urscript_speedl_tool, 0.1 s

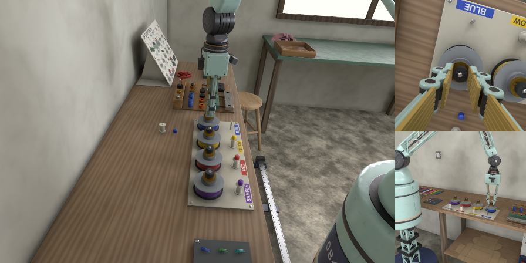R 82 513 954, 0 100 0, 9 0 -100, 27. Base. Camera 610, 3 55 84, 100 -6 0

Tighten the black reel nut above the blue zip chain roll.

speedl(in_tool([0.000, 0.000, 0.000, 0.00, 0.00, 0.00]), a=5)
rq_move(230)
set_base([0.000, 0.000, 0.00])
